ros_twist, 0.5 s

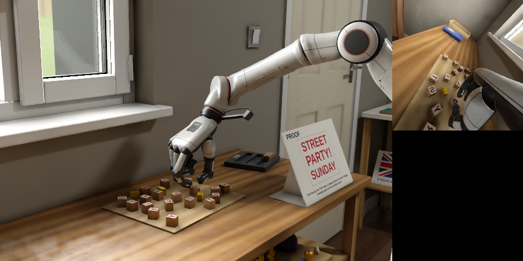R 717 28 785, -1 0 -100, 42 91 -1, 10, tips 25 44 155, 25 89 157, 9 62 105, -14 57 94, -30 55 85. Base. Camera 179 1162 1218, 42 -88 -21, -90 -43 1

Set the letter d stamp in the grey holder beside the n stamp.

twist: {linear: {x: -0.003, y: 0.002, z: -0.020}, angular: {x: 0.00, y: 0.00, z: 0.00}}
gripper: {position: 0.009}
thumb: {thumb_x: 0.000, thumb_y: 0.000, thumb_z: 0.000}
index: {index_x: 0.000, index_y: 0.000, index_z: 0.000}
middle: {middle_x: 0.000, middle_y: 0.000, middle_z: 0.000}
ring: {ring_x: 0.000, ring_y: 0.000, ring_z: 0.000}
little: {little_x: 0.000, little_y: 0.000, little_z: 0.000}
cmd_vel: {linear: {x: 0.000, y: 0.000}, angular: {z: 0.000}}
